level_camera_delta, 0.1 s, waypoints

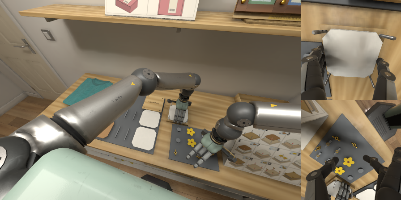R 275 589 179, 1 100 1, -81 1 -59, 62, tips 0 -41 145, 23 102 130, 0 39 146, -23 103 129. L 204 655 448, 0 100 0, 24 0 97, 126, tips 0 76 144, 23 -73 147, 0 -73 147, -23 -73 147. Base. Head 19 49. Camera 690, 0 75 66, 100 0 0

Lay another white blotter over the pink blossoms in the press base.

R500500500500500500501t500500500i500500500m500500500r500500500 L500500500499500500500t500501500i500499499m500499499r500499499 B500500500 E497500
